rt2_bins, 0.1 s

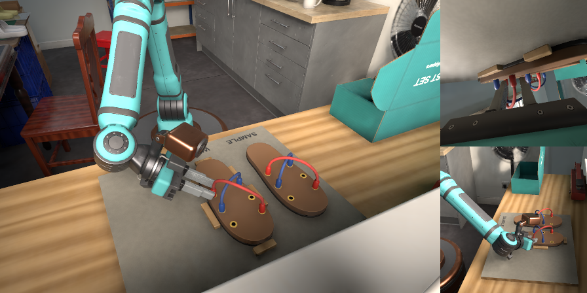R 818 -1 62, 30 83 -46, -94 34 0, 26. Camera 1247 -94 533, -75 21 -62, 27 96 0

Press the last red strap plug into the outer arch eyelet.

0 128 127 132 125 130 127 195
